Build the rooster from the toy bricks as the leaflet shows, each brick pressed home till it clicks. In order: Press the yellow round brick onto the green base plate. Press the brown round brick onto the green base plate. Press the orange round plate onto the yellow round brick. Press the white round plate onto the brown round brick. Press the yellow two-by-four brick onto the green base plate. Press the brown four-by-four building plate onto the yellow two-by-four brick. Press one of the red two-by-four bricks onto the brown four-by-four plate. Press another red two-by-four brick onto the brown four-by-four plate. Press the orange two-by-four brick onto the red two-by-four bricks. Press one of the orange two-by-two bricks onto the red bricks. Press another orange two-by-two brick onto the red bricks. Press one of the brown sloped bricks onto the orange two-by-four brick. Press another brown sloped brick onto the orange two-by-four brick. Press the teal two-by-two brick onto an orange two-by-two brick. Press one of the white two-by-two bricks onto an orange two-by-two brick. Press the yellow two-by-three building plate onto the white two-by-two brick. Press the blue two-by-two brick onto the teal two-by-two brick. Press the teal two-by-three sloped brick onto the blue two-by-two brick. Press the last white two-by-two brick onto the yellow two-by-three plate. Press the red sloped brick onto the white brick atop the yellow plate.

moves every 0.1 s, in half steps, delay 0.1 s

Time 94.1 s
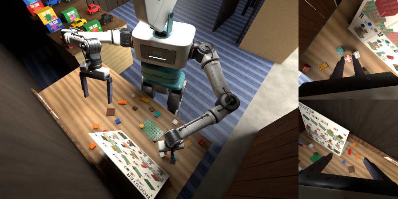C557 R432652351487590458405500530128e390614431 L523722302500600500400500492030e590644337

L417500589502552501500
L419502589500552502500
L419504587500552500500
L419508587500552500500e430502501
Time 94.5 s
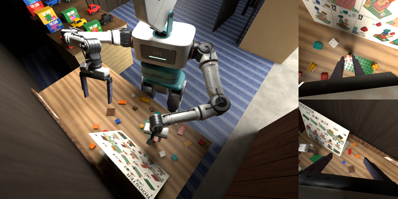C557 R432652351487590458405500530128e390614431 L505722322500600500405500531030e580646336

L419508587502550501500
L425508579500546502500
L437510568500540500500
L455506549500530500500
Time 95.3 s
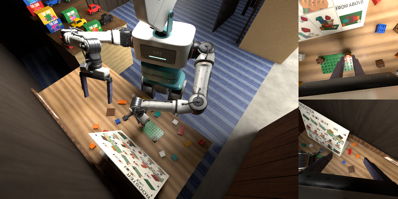C557 R432652351487590458405500530128e390613431 L483724345500600500431501572030e557648339

hold
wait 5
L500502500500502500500
L500504500500504500500
L500508500
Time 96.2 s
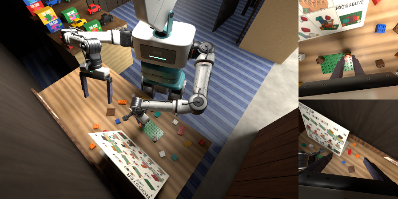C557 R432652351487590457405500530128e390613431 L483724345500600500431500572030e557648339

L502512500
L502514500
L504516499
L505520497
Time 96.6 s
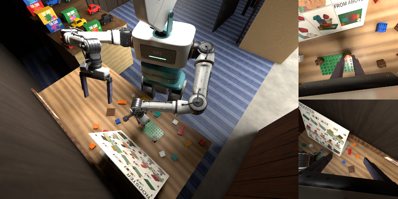C557 R432652351487590457405500530128e390613431 L483726345500600500432500573030e557649339

L505522497
L505520497
hold
hold
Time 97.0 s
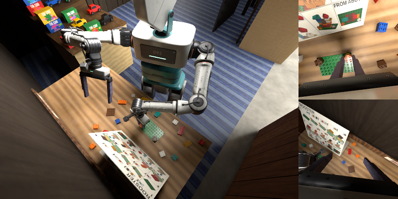C557 R432652352487589457405500530128e390613431 L483727345499600500432500573030e557650339

L504510499
L502502500500500500521
L500500500
hold
hold
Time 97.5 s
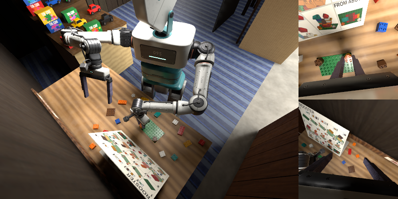C557 R432652351487590458405500530128e390614431 L483727345499600500432500573030e558650339

hold
hold
R500502502500498500460 L500496500e500492498
R507514511500484500460 L500476500e501482496
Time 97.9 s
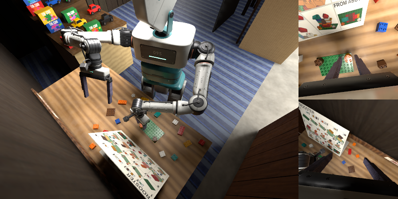C557 R432652351487590457405500530128e390613431 L483727345500600500432500573051e557650339

R516528521502468500460 L506454499e504474493
R525544535504448499500 L533454494e532476488
R532556545504434499460 L567466487e564478484
R535560549504428501460 L598482481
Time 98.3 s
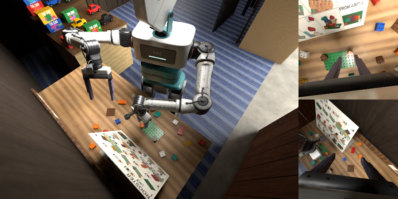C557 R436660357500590457400500500094e387618438 L488719344499600500432500573051e561645337

R536560551504428501465 L618492476
R536560551504428501500 L626498474501500498500
R532560554504428501500 L626500474
R530560554503428503500 L626500474
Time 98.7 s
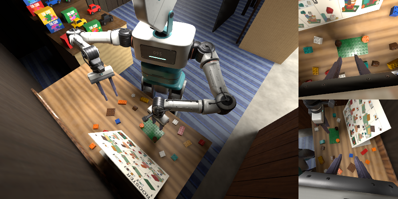C557 R443673368521591466415500448052e385626449 L513717339499600500432500573051e585643336

R530560554503426503500 L627498474e619484536
R530560554503426503500 L628498476e617478547
R528560555503428503500 L624498475
R526560555501428504500e499510488 L616500477
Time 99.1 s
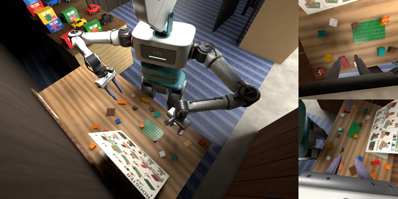C557 R450686380534593483455500411052e385630453 L541716334499600500432500573051e612640344

R526560555501428504500e499508482 L602500480
R524558556501428504500 L575500487
R523558556500426506500 L545500491
R522560554499426504500 L519500495
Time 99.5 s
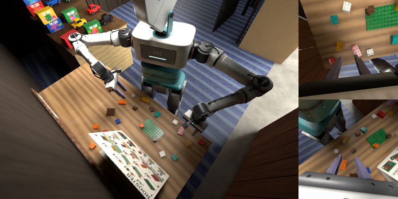C557 R456700393535594503508500400052e385633450 L561716330500600500432500573051e630637356

R522560552499428504500
R522560552497428505500 L500500500
R522558552497430503500
R518554547499434502500e509520454
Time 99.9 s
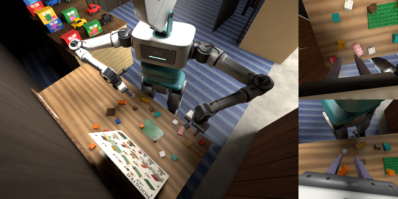C557 R461713404525595519560500420052e386639441 L562716330500600500432500573051e631637358

R514548540499442502500
R511534528498458500500
R507520519498474500500 L500500500
R504510509498488500500
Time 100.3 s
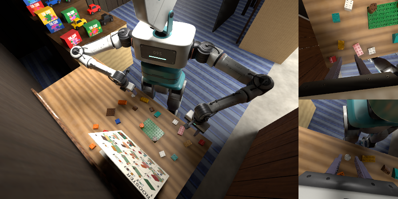C557 R464722412516595526586500449052e389644432 L562716330500600500432500573051e631637357

hold
hold
hold
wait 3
R500518500500510500500
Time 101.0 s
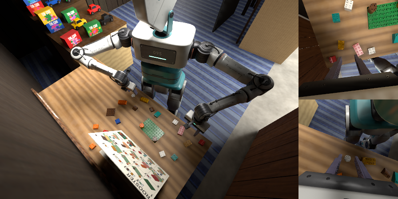C557 R464723413515596526587500451052e389644431 L562716330500600500432500573051e631637357

R500536500500518500500
R500540500500514500500
R500534500
R500522500
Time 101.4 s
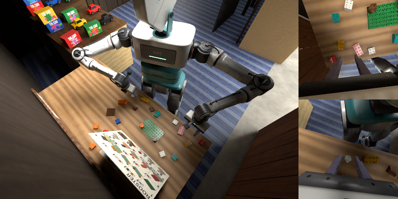C557 R464730413517596524583500444052e389647432 L562716330500600500432500573051e631637357

R500512498500500500460
R500506500500500500460
R500502500500498500460
R500500500500498500461
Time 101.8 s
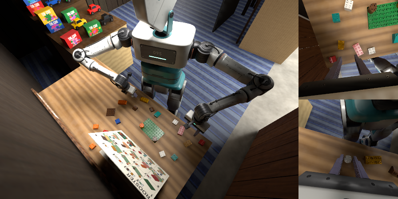C557 R464732413517595524583500444031e389649432 L562716330500600500432500573051e631637357

hold
hold
R500496500500502500500
R503476495500506500500
R510458481500514500500
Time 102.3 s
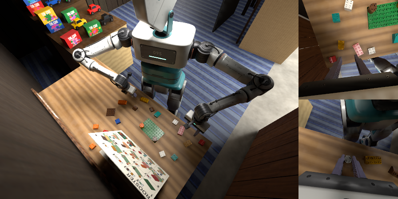C557 R464732413517595525582500443031e389649432 L562716330500600500432500573051e631637357

R525456446500534500500
R542464413500552500500
R553478392500560500500
R557488384500564500500e535504425
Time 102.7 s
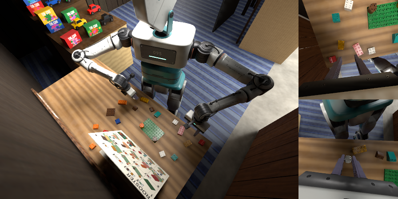C557 R471723399523596519562500422031e391647426 L562716330500600500432500573051e631637357

R557494382500564500500
R554496381498564500500
R554496381498566499500
R554496381498566499500
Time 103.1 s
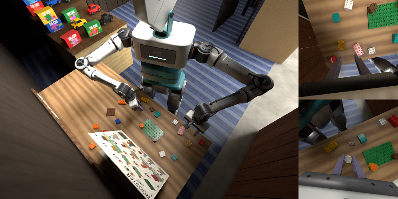C557 R483721373529596507518501402031e400648410 L562716330500600500432500573051e631637357

R552496379498564500500
R552498379498564500500
R550500380496566501500e569500439
R548502382496564501500
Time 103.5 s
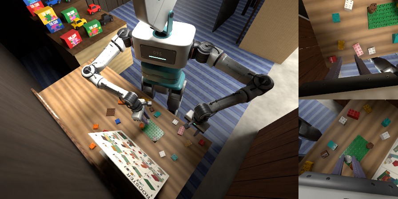C557 R494721350529596494476501403031e412651396 L562716330500600500432500573051e631637357

R544504390498560500500
R539508403498552500500
R528506431496538501500
R516504459496524501500
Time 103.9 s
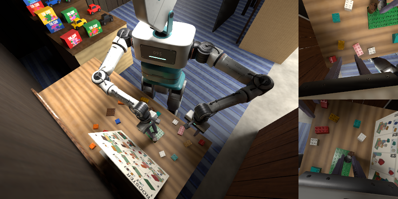C557 R505721325522596482434501425031e430651385 L562716330500600500432500573051e631637357

R503504481498512500500
R499502494
hold
R500500500
hold
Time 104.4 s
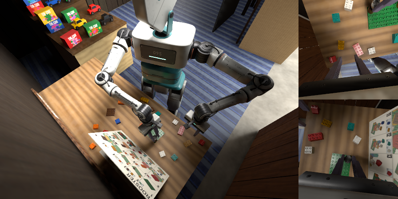C557 R506722321520596479428500431031e434651383 L562716330500600500432500573051e631637357

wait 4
R498506500500502500500
R498514499500506500500
R498516499
R498516500
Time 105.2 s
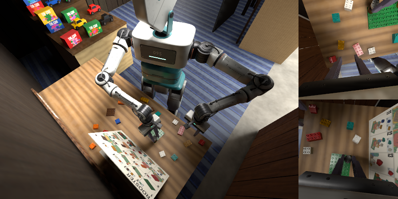C557 R506723321520596478426500432031e435652383 L562716330500600500432500573051e631637357

R498518500
R496520501
R493522504
R493526504
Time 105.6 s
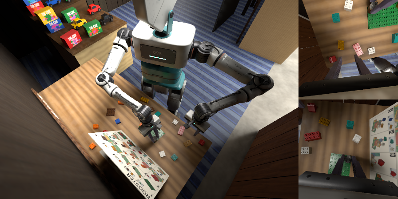C557 R506726321520595477426500433031e435654384 L562716330500600500432500573051e631637357

R493524504
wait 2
R495512503
R498504500503500503521
R500500500
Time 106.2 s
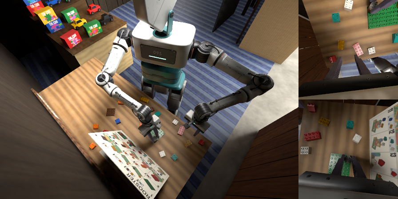C557 R505726321521595477426500433031e434654384 L562716330500600500432500573051e631637357

hold
hold
hold
R500500500
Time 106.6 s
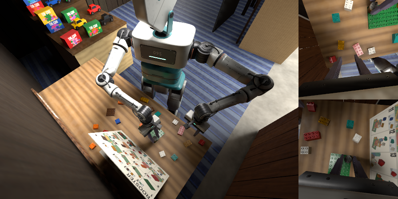C557 R505726321520596478426500433047e435654384 L562716330500600500432500573051e631637357

R500496500
R500476500e495482497
R499456504e489472497
R492458533502496501500e474476504
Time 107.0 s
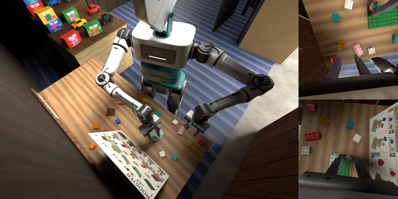C557 R505724321520596478426500433052e434652383 L562716330500600500432500573051e631637357

R484472566505492505500e460484514
R477490595508488506500e454490520
R470504617511484510500
R469510628511482512500
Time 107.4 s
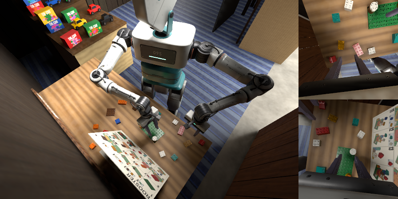C557 R502717334518597482430500429052e427648386 L562716330500600500432500573051e631637357

R469512628511482512500
R467512628511482512500
R467512628511484512500
R469512628511484512500e472496521
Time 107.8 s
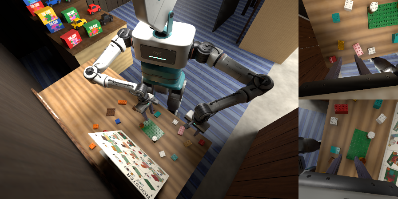C557 R495719361512599490440499420052e416648392 L562716330500600500432500573051e631637357

R468512626509482512500
R470510617509484512500
R473508606509486510500
R480506575506490507500
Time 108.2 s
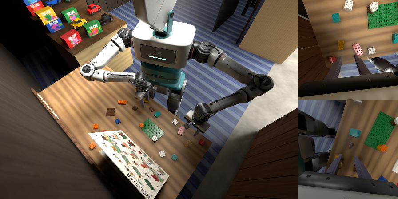C557 R488722388504600497450499413052e411649397 L562716330500600500432500573051e631637357

R489504546503494505500
R495502522503496503500
hold
hold
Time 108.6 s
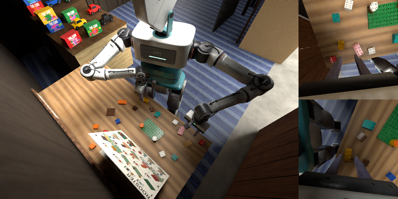C557 R485722400500600499455499411052e410650398 L562716330500600500432500573051e631637357

hold
hold
hold
hold
R500524500
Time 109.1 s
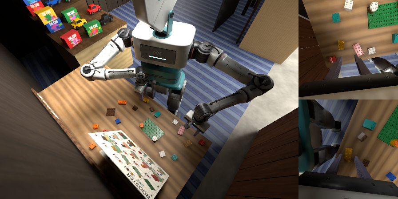C557 R485722400500600500455500411052e410650398 L562716330500600500432500573051e631637357

R500544500500498500500
R500542500
R500528500500498500500
R500518500
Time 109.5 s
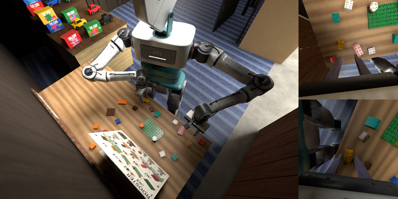C557 R485730400500600500456500410052e411654399 L562716330500600500432500573051e631637357

R500510500500500500460
R500504500500500500460
R500502500500500500460
hold
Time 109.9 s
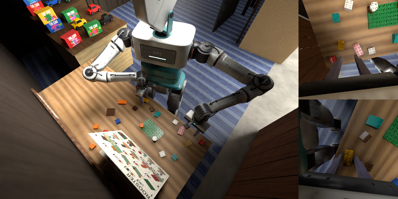C557 R485732400500600500457500410051e411655399 L562716330500600500432500573051e631637357

R502500500500500500460
R502500500500500500490
R500496500500500500490
R499480496500502500490
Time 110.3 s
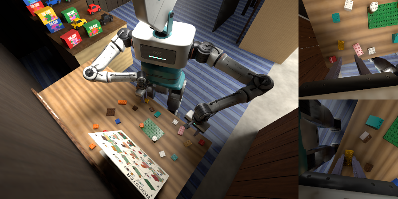C557 R485732400500600500457500410031e411655399 L562716330500600500432500573051e631637357

R502462485500504500500
R510456456500508500500
R518460423500514500500
R522472401500516500500e525474469
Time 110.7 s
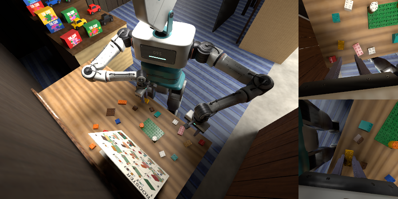C557 R487724393500600500452500412031e412651397 L562716330500600500432500573051e631637357

R524484393500518500500e535480466
R525490388498518500500e539488467
R527494386498518499500e544494468
R527498386498518499500e548498469
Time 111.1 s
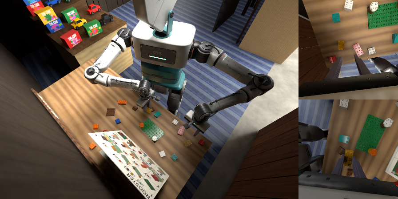C557 R492721369499600501441500419031e419647390 L562716330500600500432500573051e631637357

R525500388498518500500e552500470
R523502397498518500500e555498472
R519506413498514500500e550498477
R513506439496510499500
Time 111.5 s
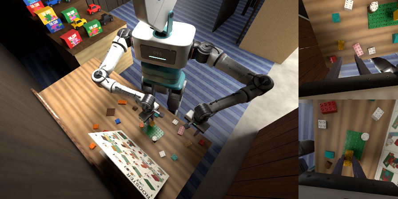C557 R498721346500600502430501428031e431647383 L562716330500600500432500573051e631637357

R507504461496506499500
R502502483
R501502496
hold
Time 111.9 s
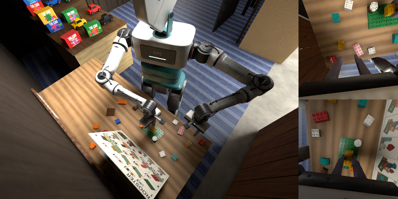C557 R499721339500600500428500431031e437647381 L562716330500600500432500573051e631637357

hold
R500500500
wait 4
R500516500500502500500
R500530500500504500500
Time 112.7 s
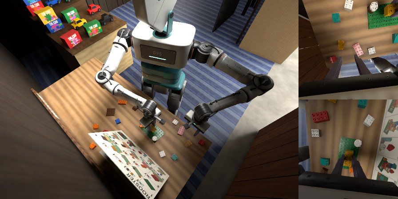C557 R499722339500600500428500431031e437647381 L562716330500600500432500573051e631637357

R502532501
R500524502
R500518500
R498516499
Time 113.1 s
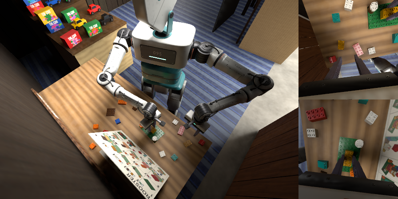C557 R499728339500600500427500432031e438650381 L562716330500600500432500573051e631637357

R496520501
R494526501
R492532502
R491536504
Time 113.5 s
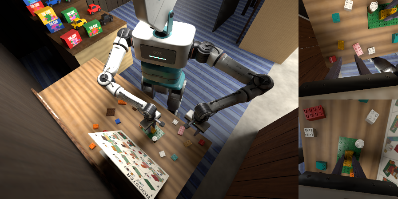C557 R499730339501600499427500432031e438652382 L562716330500600500432500573051e631637357

R489536505
hold
hold
R494518501
R498504500503500503521
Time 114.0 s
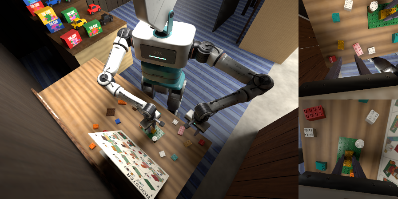C557 R499731339501600499427500432031e437652382 L562716330500600500432500573051e631637357

R498500500
hold
hold
hold
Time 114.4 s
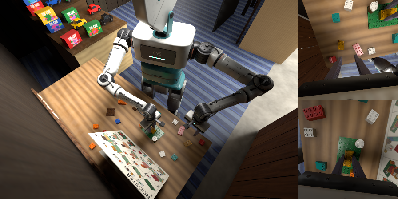C557 R499730339501600499427500432032e438652382 L562716330500600500432500573051e631637357

hold
R500496500
R500474500e497480497
R495454503500502500532
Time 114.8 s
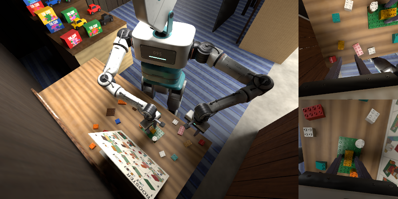C557 R499730339500600500427500432052e438652382 L562716330500600500432500573051e631637357

R465456517500510500500
R432472532500518500500
R404488543500526500500
R388500553502532500500e398494561
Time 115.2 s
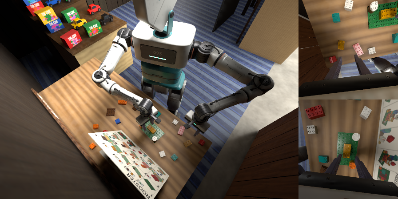C557 R492722343500600499422499437066e429647384 L562716330500600500432500573051e631637357

R381506559502534500500
R380506557502532500500
R380504557502532500500
R380506557502534501500
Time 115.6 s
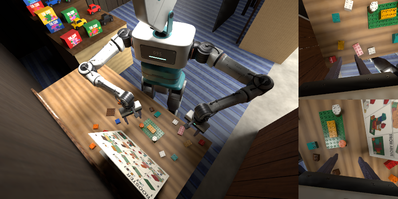C557 R466722354501600499409500458084e407647401 L562716330500600500432500573051e631637357

R380506557502534501500e435484601
R382504557500532502500e444480605
R390504553500530502500e456482602
R401506548502528500500
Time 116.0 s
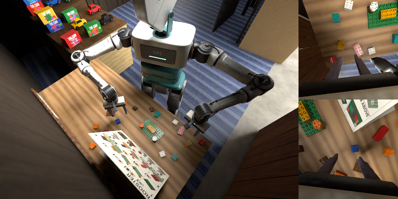C557 R440723367500600499402500482084e391644424 L562716330500600500432500573051e631637357

R426504533502520500500
R456502522500512502500
R480500509
hold
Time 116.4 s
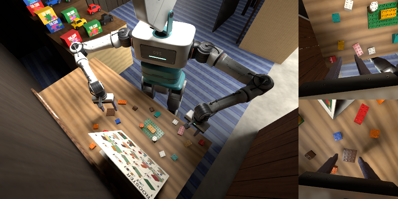C557 R423724375500600500400500498084e387642439 L562716330500600500432500573051e631637357

hold
hold
hold
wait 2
R500522500
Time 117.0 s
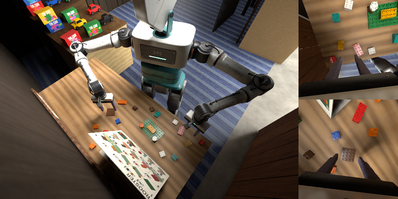C557 R422724375500600500400500498084e386641440 L562716330500600500432500573051e631637357

R500544500
R500542498
R500530498
R500518500500500500500
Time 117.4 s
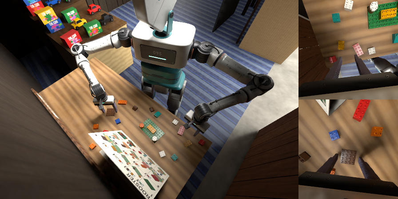C557 R422731375500600500400500498084e387644438 L562716330500600500432500573051e631637357

R500510500500500500460
R500504500500500500460
R500502500500500500460
hold
